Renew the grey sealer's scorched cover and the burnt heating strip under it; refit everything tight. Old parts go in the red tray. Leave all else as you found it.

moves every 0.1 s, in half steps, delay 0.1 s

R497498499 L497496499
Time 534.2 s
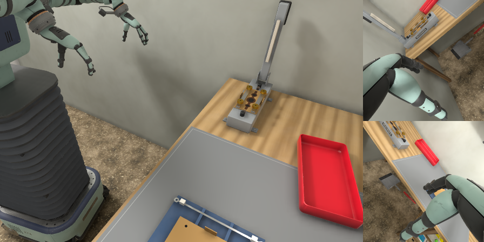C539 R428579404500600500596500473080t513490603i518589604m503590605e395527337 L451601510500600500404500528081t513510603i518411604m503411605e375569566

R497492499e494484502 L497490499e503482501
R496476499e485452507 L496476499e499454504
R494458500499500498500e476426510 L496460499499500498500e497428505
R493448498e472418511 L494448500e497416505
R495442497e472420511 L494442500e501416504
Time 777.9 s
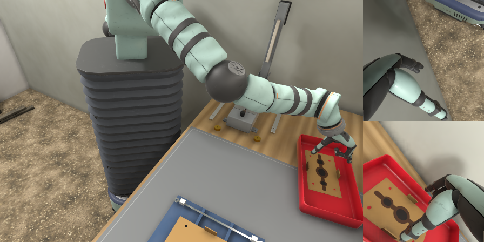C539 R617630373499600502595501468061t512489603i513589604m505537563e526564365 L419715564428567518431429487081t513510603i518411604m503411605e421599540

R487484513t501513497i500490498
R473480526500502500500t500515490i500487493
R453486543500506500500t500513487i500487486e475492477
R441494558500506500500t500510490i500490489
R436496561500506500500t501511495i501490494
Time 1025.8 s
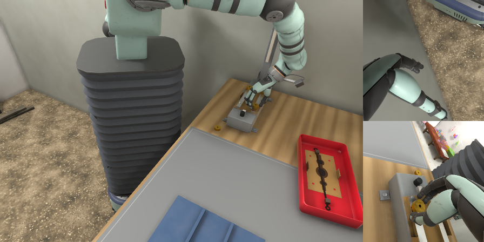C539 R575630436499600500402499481028t513519605i520560605m505559605e559534413 L419715564428567518431429487081t513510603i518411604m503411605e420599539

R497496499500508500500t500505500i500495500m500496500
R497496499500510500500t500505499i499498500m500499500
R498496501500516500500t502524491i498490496m500491496
R498496501502526499500t505539479i497481492m499483491
R497496499502544499500t506540476i497480491m499481490
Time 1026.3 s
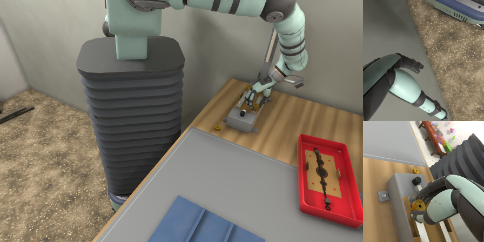C539 R575630436500600499401500490019t513523604i520555605m505555605e558534411 L419715564428567518431429487081t513510603i518411604m503411605e420599539

R496496501500564500500t505539478i497480492m499480490
R494496502500586500500t504536480i497481493m500481491
R496496501502604499500t502533483i497483494m500482492
R498496501502612499500t501529486i497488495m499486494
R499496503500614500500t498521492i499491497m503491497
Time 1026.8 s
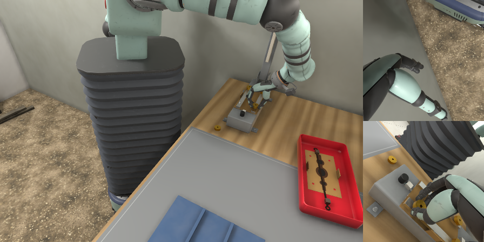C539 R574630436500600499416500554014t516526604i520552605m502553604e555535395 L419715564428567518431429487081t513510603i518411604m503411605e420599539

R501496502500612500500t497514495i500494498m500494497
R501496502502612499500t496509497i500497499m501496498
R501498502502614499500t496507498i499498500m501496499
R503496501500614500500t498509497i499497499m500494498
R503496501499612498500t500515495i498494498m500491497
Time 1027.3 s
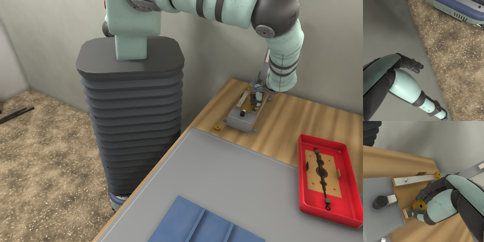C539 R574630436499600500508500600017t512524604i521553605m505556605e546530377 L419715564428567518431429487081t513510603i518411604m503411605e420599539

R504498501499612498500t502521493i498491497m499488495e509484514
R506498498499612498500t503525490i498489496m499486494
R503498497497612499500t503528489i498489496m499486494
R503498497497614499500t502527489e515538527
R503498495497614499500t501526489e523538543
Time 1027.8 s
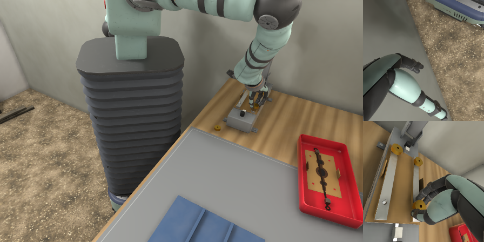C539 R574630437499600501591500541016t513525604i520552605m505555605e548529379 L419715564428567518431429487081t513510603i518411604m503411605e420599539

R503498495497612499500t500523491i498491497m500488495
R500498494497606499500t499520492i498492497m500490496e523534558
R498498494497582499500t499517494i498493498m500491497e514528542
R497498499499554498500t498515495i499494498m500492497e485570492
R496498501500538500500t498514495e444636453
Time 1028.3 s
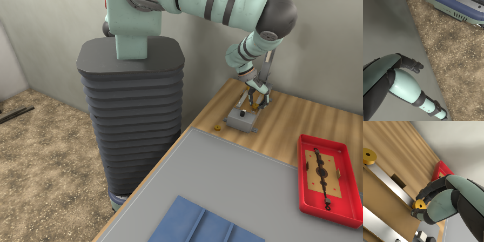C539 R575630437500600500585500448016t514525604i520553605m505555605e553539392 L419715565428567518431429488081t513510603i518411604m503411605e420599539

R497498492500530500500t500512496i499495498e428644454
R498498488500518500500t501512496i498493498m500487495e453582478
Rt501518494i498491498m500488495e482524491
Rt499523491i498490497m500488495
hold
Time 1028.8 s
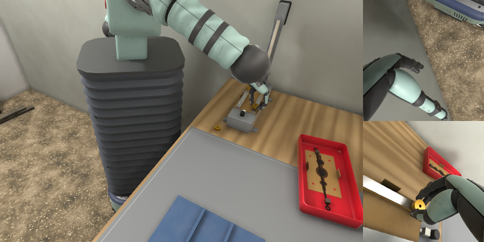C539 R575630437499600500571501430017t514525604i520553605m505555605e542563384 L419715564428567518431429487081t513510603i518411604m503411605e420599539

R496498495499496498500t499513496i499495498m500493497
R496498495499488498500t500501500i499500500m500499500
R496498495500472500500t500499500i500501500m500501500
R498498494500450500500t499498500i500502500m500502500
R499498496500428500500t498498500i500502500m500502500
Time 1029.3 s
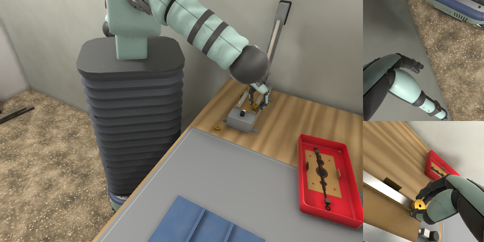C539 R575630437500600500578500438019t516524605i521555605m505556605e541562382 L419715564428567518431429488081t513510603i518411604m503411605e420599539

R499498498500404500500t499498500i500502500m500503500e483448442
R499498498500388500500t499497500i500502500
R502496499502382499500t500498500e482426447
R500496500502380499500
R500496500500380500500i499501500
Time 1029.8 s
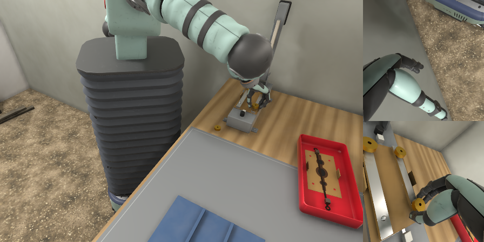C539 R574630436500600499598501520026t514520604i521558605m505559605e537549369 L419715564428567518431429487081t513510603i518411604m503411605e421599539

R498498501503380501500t499499500e538410525
R499496503504380501500
R504492501502382499500i500501500
R508490497501384497500e566438617
R505490496499382498500e540486584
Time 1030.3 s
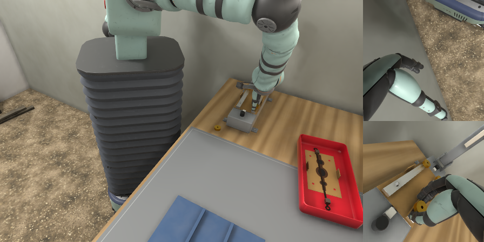C539 R574630437500600501526499597027t513519604i520559605m505559605e549526380 L419715564428567518431429487081t513510603i518411604m503411605e421599539

R499494496498380501500e525524555
R497496492496380501500t499501500e516540541
R497498492496382501500e516544549
R498498494498382501500e518532568
R499498496497382499500e516522575
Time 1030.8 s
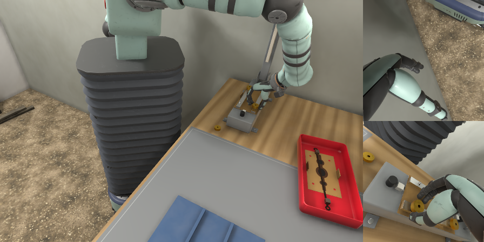C539 R575630437500600501426500567028t513519605i520560605m505559605e556531397 L419715564428567518431429487081t513510603i518411604m503411605e421599539

R499496498497392499500
R499496496498410501500
R499496496498436501500e504502537
R501496496497468499500
R499496496
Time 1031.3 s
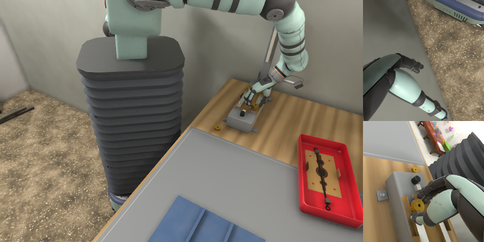C539 R575630437500600501401500485027t513519605i520560605m505559605e558534412 L419715564428567518431429488081t513510603i518411604m503411605e421599540

hold
hold
R499498498500502500500t500505500i500495500m500495500
R499498498500504500500
R497496499500506500500t500505500i500495500
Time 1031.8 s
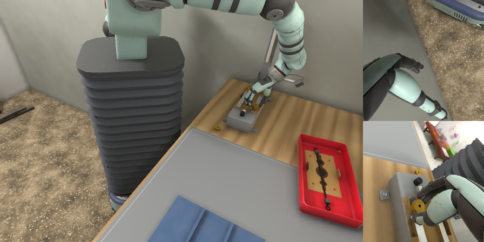C539 R575630436500600500402500482026t513520605i520559605m505558605e559534413 L419715564428567518431429487081t513510603i518411604m503411605e421599540

R497496499500510500500t501510498i499496499m500497499
R497496499500518500500t503529488i498487495m499488494
R498496501500526500500t506541476i497480491m499481489
R498496501500544500500t505536481i498484494m499483492
R496496499500562500500t505534483i497483494
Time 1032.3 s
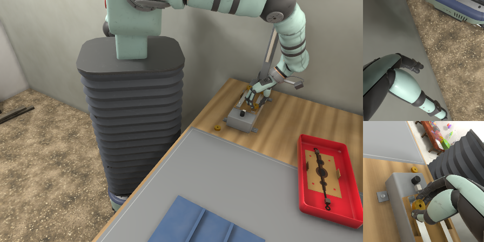C539 R575630436500600500400500496016t512525604i520554605m505554604e558534410 L420715564428567518431429487081t513510603i518411604m503411605e421599540

R496496499500584500500t504531485i497485494m498484493
R496496499502604499500t504526489i498488496m500488496
R496496499502612499500t503520492i499491497m501492497
R498496501500614500500t502515495i499494498m501494498
R498498501500614500500t502511497i498496499m501496499
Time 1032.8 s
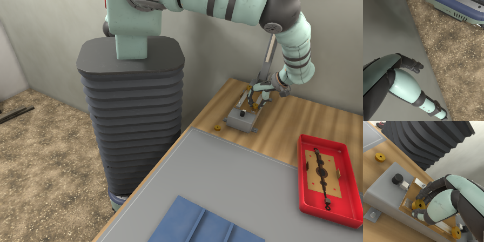C539 R575630436500600500429500571016t512525604i521553605m504554605e553534391 L419715564428567518431429487081t513510603i518411604m503411605e421599540

R498496501502614499500t502508498i499497499m500497499
R498496501502614499500t502509498i499496499m500496499
R498498501502614499500t502513496i499494498m500494498
R498498501499614498500t502518495i498492498m500492497
R500496500499614498500t503520493i498491497m500491496e504490507
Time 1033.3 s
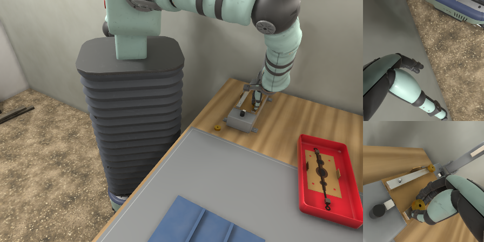C539 R575630436499600500528500596018t512524604i520554605m505554605e546529376 L419715564428567518431429487081t513510603i518411604m503411605e421599540

R500496500500612500500t503522492i498490497m500490496
R500498500498614501500t503521492m500491496
R499498498497614499500t502520493i499491497m500492497e516540528
R499498498497612499500
R500498500497612499500t502518494i498491497e524544553
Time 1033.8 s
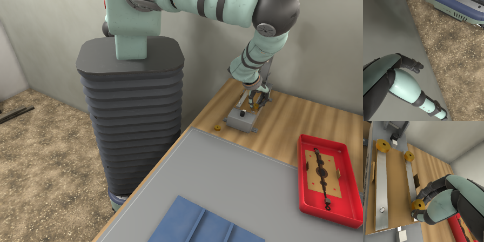C539 R575630436499600500598501520017t513525604i520554605m505554605e548532380 L419715564428567518431429487081t513510603i518411604m503411605e421599539

R499498498499608498500t502517494i498492497m499493497e527532561
R500498500499580498500t502516495i498493498e517528545
R499498503498552501500m500494498e490560501
R497498505500538500500t502517494m500493497e450624464
R499498496500530500500t503518494i498491498m500491497e432638459
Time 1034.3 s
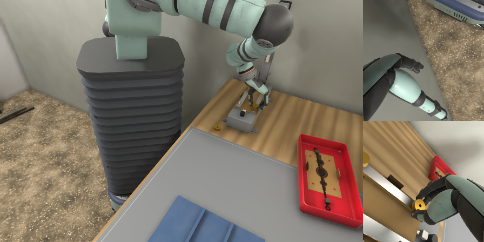C539 R575630437500600500581500441017t512525604i520554605m505555605e551545389 L419715564428567518431429488081t513510603i518411604m503411605e420599539

R499498492499516498500i498490497m500489495e453580480
Rt503519493m500490496e483524493
Rm500493497
Rt501519494
R499498498500500500500
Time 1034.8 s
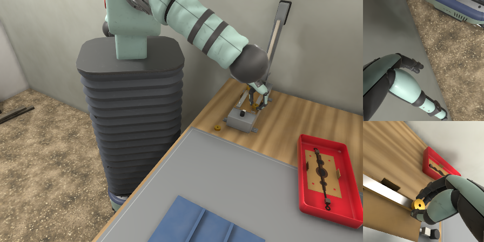C539 R575630437500600500572500430016t514524604i520554605m505554605e542563384 L419715564428567518431429488081t513510603i518411604m503411605e421599539

Rt500515496i499493498m500494498
R499498498500492500500t500506498i500497499m500498499
R499498498500482500500t500500499i500501500m500501500
R499498498500462500500t500499500
R499498498500440500500t500499500i500502500m500502500
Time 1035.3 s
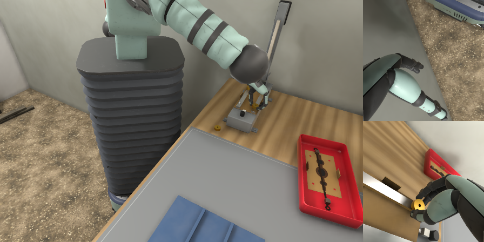C539 R575630437500600500576500435019t514523604i520555605m505554605e542562383 L419715564428567518431429487081t513510603i518411604m503411605e421599539

R499498498500416500500t500498500i500502500m500503500
R500496500500396500500t500498500i500504500m500504500e482440439
R498496501503384501500m500502500
R498496501503382501500t499498500i500502500m500501500e487424454
R498496501502382499500t499499500m500501500
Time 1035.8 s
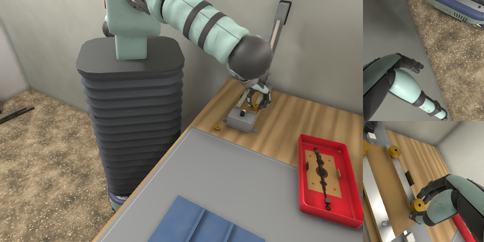C539 R575630436500600499599501511026t514520604i520559605m505558605e537551370 L419715564428567518431429487081t513510603i518411604m503411605e421599539

R498496501501382502500
R499496503503382501500
R503494503504384501500
R506492500502386499500e576414620
R508490497499384498500e553462602
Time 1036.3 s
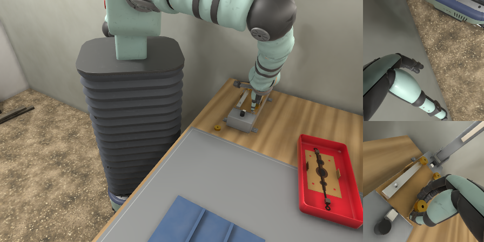C539 R573631437500600501535499594028t513519604i520559605m505559605e546528377 L419715564428567518431429487081t513510603i518411604m503411605e420599539

R499494498498382501500e531506568
R499496496496384501500e521538546
R498498494496384501500e518542549
R499498496496384501500e518538561
R500496500498384501500
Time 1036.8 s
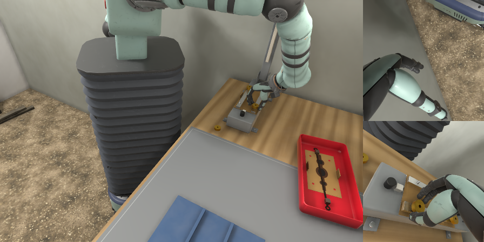C539 R574630436500600501433500574028t513519604i520559605m505559605e555530395 L419715564428567518431429487081t513510603i518411604m503411605e420599539

R499496503498386501500e515518575
R499496504498402501500
R501496502497422499500
R500496500499454498500
R497496499500484500500
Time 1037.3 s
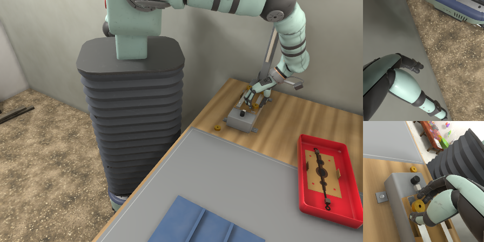C539 R575630436500600500401500488028t513519604i520559605m505559605e559534412 L419715564428567518431429488081t513510603i518411604m503411605e421599539

hold
hold
R498498501500502500500t500503500i500498500m500499500
R498498501500504500500t500505500i500495500m500496500
R498498501500508500500t500505500
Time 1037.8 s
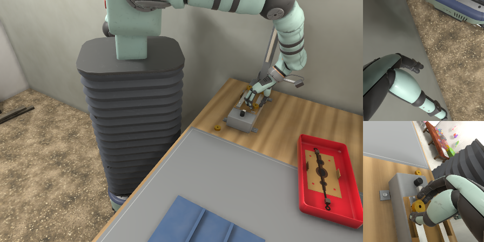C539 R575630436500600500402500481027t513519604i520559605m505559605e559533414 L419715564428567518431429487081t513510603i518411604m503411605e421599539

R498496501500510500500t499504500i500496500m500496501
R497496499500516500500t500505499m500499500
R497498499500526500500t502522492i498490496m500492496
R497498499500544500500t505536482i497482493m500484492
R497496499500564500500t505535482
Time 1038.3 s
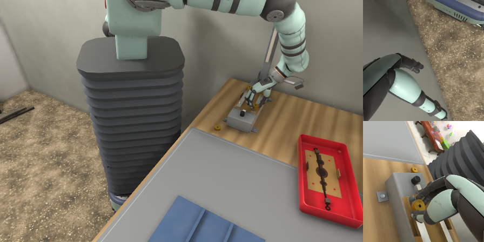C539 R575630436500600500400500495018t512524604i520554605m505555605e558534411 L419715564428567518431429487081t513510603i518411604m503411605e421599539

R496496499499586498500i497482493m499485493
R496496499499604498500t505532484i497483493
R496496499502612499500t504528487i497485495m499487495
R497496499502614499500t504524490i497488496m500490496
R498496501502614499500t503519493i497491497m500493497
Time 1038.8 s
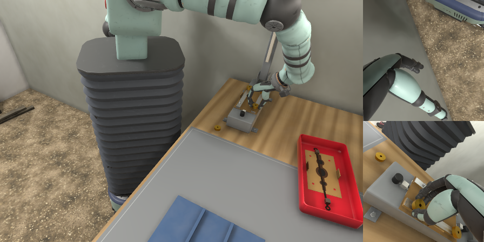C539 R575630436501600499429501571015t512525604i521553605m505554604e554534392 L419715564428567518431429487081t513510603i518411604m503411605e420599539

R498496501502614499500t503514496i498493498m499494498
R498496501502614499500t502511497i498494498m500496499
R498496501502614499500t502510497
R501496502502616499500t502512497
R500496500500614500500t503517494i499491497m500493497
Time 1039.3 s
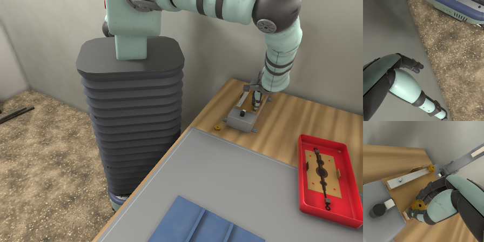C539 R575630436500600500528500596018t513524604i520554605m505555605e546528377 L419715564428567518431429487081t513510603i518411604m503411605e420599539

R500496500500612500500t503523491i498488496m499491496
R500498500500614500500t503524491m499490496
R500496500497612499500t503526490i498487496
R500496500497612499500m500490496e518548536
R499498498499612498500t502525490m500491496e524544553
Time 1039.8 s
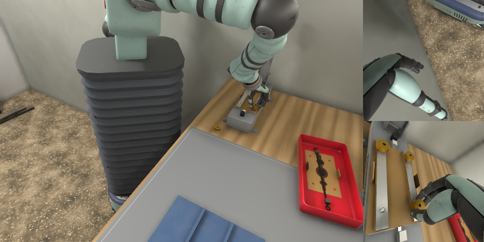C539 R575630436499600500598501520016t514525604i520554605m504554604e547534379 L419715564428567518431429487081t513510603i518411604m503411605e420599539

R500498500499608498500t501522492i497488496m500492497
R500496500497580499500t501518494i497490497m500494498
R499498503498552501500t500516494i498492497m501495498e498544513
R499498504500538500500t500514496i499492498m501496499e455612473
R499496498500530500500t501511497i499493498m501496499e432634461
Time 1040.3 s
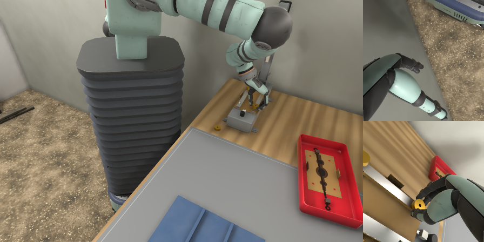C539 R575630437500600500581500441017t513525604i520554605m505555605e551545389 L420715564428567518431429488081t513510603i518411604m503411605e421599539

R499496492499516498500t503513496i498491497m500491497
Rt503515495e485524494
R499498498499500498500t501515495m499495498
hold
Rt501518494i498490497m500494497
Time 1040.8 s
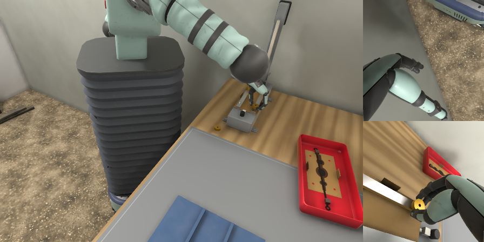C539 R575630437500600500572500430017t514524604i520554605m505554605e542563384 L419715564428567518431429488081t513510603i518411604m503411605e420599539

R499498498500496500500t501510498i499495499m500497499
R499496498500488500500t500501500i500499500m501500500
R499496498500474500500t500499500i500501500m500501500
R499498498500452500500t499499500i500502500m500502500
R499498498500428500500t499498500i500502500m500503500
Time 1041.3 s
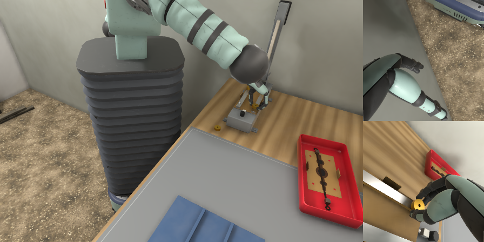C539 R575630437500600500578500438019t515523605i520555605m505555605e542562382 L419715564428567518431429487081t513510603i518411604m503411605e420599539

R499498498502404499500t499498500i500503500m500503500e482448441
R500496500502388499500t500498499m500503500
R498496501500382500500e483428449
R498496501500382500500t499499500
R498496501503382501500i500501500
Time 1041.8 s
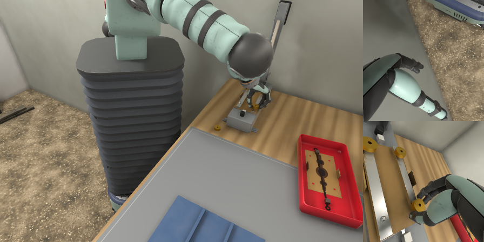C539 R575630436500600499598500521026t514520604i520559605m505559605e537549369 L419715564428567518431429487081t513510603i518411604m503411605e420599539

R499498503503382501500e538410525
R501496504503382501500
R504494501503382501500
R508492497502384499500
R503492497500384500500e540486584
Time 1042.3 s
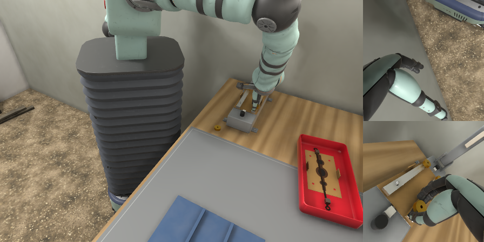C539 R574631437500600501524499597027t513519605i520559605m505559605e548527380 L419715564428567518431429487081t513510603i518411604m503411605e420599539

R499494498498382501500e524526553
R496496495496382501500e516542541
R498496494496384499500
R499498498497384499500e518530568
R501498502498384501500
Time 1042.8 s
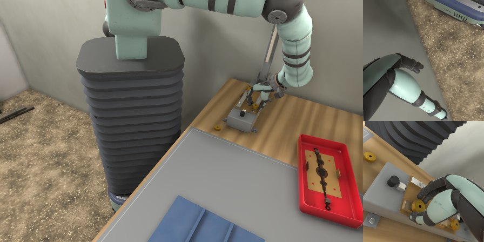C539 R574630436500600501425500566027t513519605i520559605m505559605e556530397 L419715564428567518431429487081t513510603i518411604m503411605e421599540

R500496500496394501500e512516568
R500494500497412499500
R498496501497438499500
R498496501498470501500
hold
